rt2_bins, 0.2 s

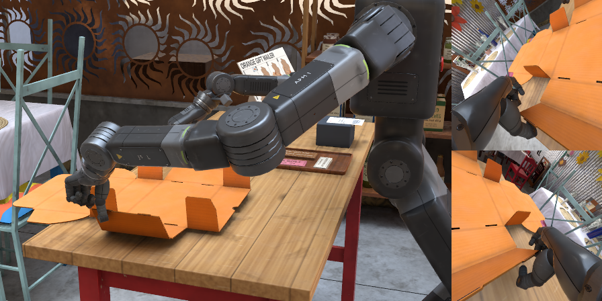R 559 -147 60, 7 6 -100, 77 63 9, 32, tips 16 15 108, 16 79 109, 6 43 74, -10 40 66, -21 39 60. L 566 326 61, 7 -5 -100, -76 65 -9, 32, tips 16 -14 109, 16 -79 109, 7 -44 74, -10 -40 66, -21 -40 59. Base. Camera -70 1402 574, 29 -91 -29, -95 -31 0

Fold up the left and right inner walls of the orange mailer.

0 128 147 146 128 128 128 170 128 128 128 128 128 128 128 128 128 128 128 128 128 128 128 128 110 146 128 128 128 170 128 128 128 128 128 128 128 128 128 128 128 128 128 128 128 128 128 128
